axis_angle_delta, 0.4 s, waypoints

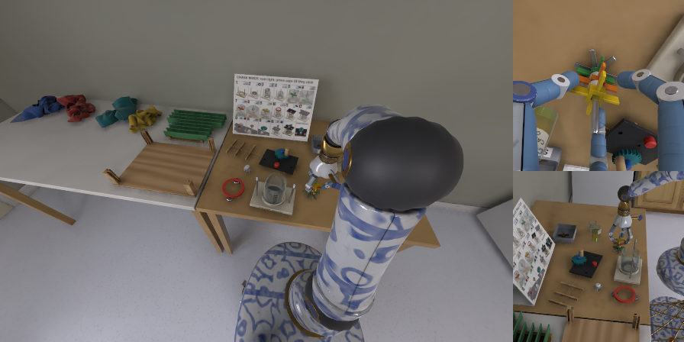R 426 -28 72, 0 0 -100, 23 97 0, 50, tips 0 -33 146, 28 16 146, -29 17 146. Base. Camera 16 160 624, 63 7 -77, 11 -99 0

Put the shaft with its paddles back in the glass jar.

position: 0.0 0.0 3.4; gripper: 5.0; thumb: 0.0 0.0 0.0; index: 0.0 0.0 0.0; middle: 0.1 0.0 0.0
base: 0.0 0.0 0.0
